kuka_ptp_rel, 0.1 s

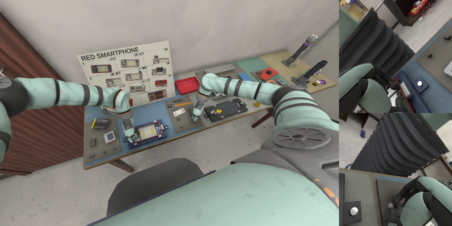R joints 38 64 -55 93 134 -93 -77, 351 -287 4, 0 0 -100, -64 77 0, 2, tips 15 27 90, 16 47 91, 6 37 58. L joints 93 24 -116 81 -63 76 30, 353 59 23, 1 0 -100, 100 4 1, 9, tips 14 -24 90, 15 -54 91, 6 -37 54. Torso joints 310. Base. Head -20 54. Camera 92 -26 585, 49 -20 -85, -34 -94 2

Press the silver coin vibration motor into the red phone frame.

R: GRIP(0.0)
R: SET_thumb({thumb_x 0.0, thumb_y 0.9, thumb_z -0.3})
R: SET_middle({middle_x 0.0, middle_y 0.0, middle_z -1.8})
L: GRIP(8.2)
L: SET_middle({middle_x 0.0, middle_y 0.4, middle_z 1.3})
